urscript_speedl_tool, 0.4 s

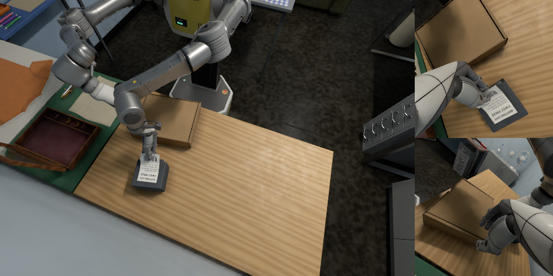R -339 670 446, 0 100 0, 95 0 -30, 36, tips 14 25 134, 25 77 135, 6 76 135, -11 77 131. L -216 699 252, -7 72 -69, -8 -69 -72, 0, tips 18 -44 134, 25 -56 136, 6 -57 136, -11 -52 131. Base. Camera 812, 1 90 43, 100 -1 0

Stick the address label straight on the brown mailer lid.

speedl(in_tool([0.000, 0.000, 0.000, 0.00, 0.00, 0.00]), a=5) # right
rq_move(167) # right
set_thumb([0.000, 0.000, 0.000]) # right
set_index([0.000, 0.000, 0.000]) # right
set_middle([0.000, 0.000, 0.000]) # right
set_ring([0.000, 0.000, 0.000]) # right
speedl(in_tool([0.001, 0.008, -0.011, -0.02, -0.01, -0.01]), a=5) # left
rq_move(255) # left
set_thumb([-0.002, -0.001, -0.002]) # left
set_index([0.000, 0.000, 0.000]) # left
set_middle([0.000, 0.000, 0.000]) # left
set_ring([0.000, 0.000, 0.000]) # left
set_base([0.000, 0.000, 0.000])
